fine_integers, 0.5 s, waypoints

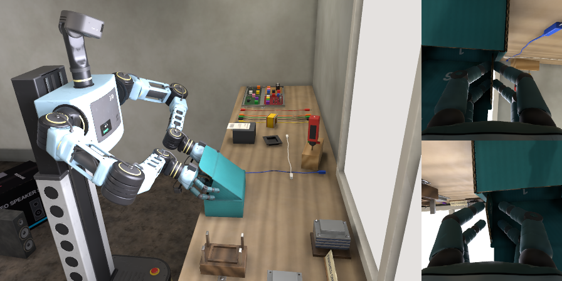R 494 -54 105, 87 -1 -50, 4 100 5, 22, tips 18 -19 131, 19 19 131, -19 19 131, -19 -19 131. L 494 134 104, 87 1 -50, -4 100 -5, 0, tips 18 8 130, 19 -6 130, -19 -6 131, -19 7 130. Base. Camera 692 -1074 776, -17 89 -42, 98 16 -6
49416,-5432,10455,794,20905,291,2210,1830,-1920,13075,1857,1910,13092,-1857,1882,13070,-1857,-1902,13094,49428,13445,10352,-701,20944,-328,0,1832,764,13048,1857,-563,13013,-1857,-605,13068,-1857,732,13016,0,0,0

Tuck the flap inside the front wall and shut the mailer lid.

40799,-4545,17458,-4073,21114,-2225,2221,1830,-1930,13058,1857,1944,13086,-1857,1976,13076,-1857,-1964,13111,49455,13458,10295,-713,20941,-343,0,1834,-612,12378,1857,1289,11923,-1857,1533,11829,-1857,-1125,11998,12,20,1
